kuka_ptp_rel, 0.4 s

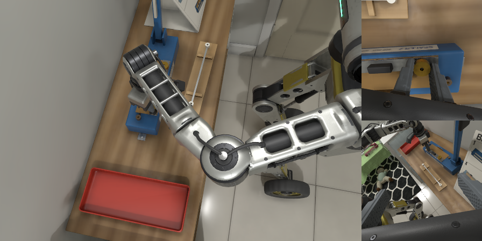R joints -22 78 68 114 -41 89 -16, 303 -308 406, 33 79 -52, 83 -50 -23, 110. L joints 78 27 -84 77 -100 88 -151, 519 128 73, 0 0 -100, 37 93 0, 25. Torso joints 375. Base. Camera 351 489 847, 10 -38 -92, -99 -11 -6

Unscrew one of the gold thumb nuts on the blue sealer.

L: PTP_REL {A1 -1.56, A2 -0.17, A3 2.51, A4 0.06, A5 -1.82, A6 1.44, A7 23.03}
L: GRIP(19.0)
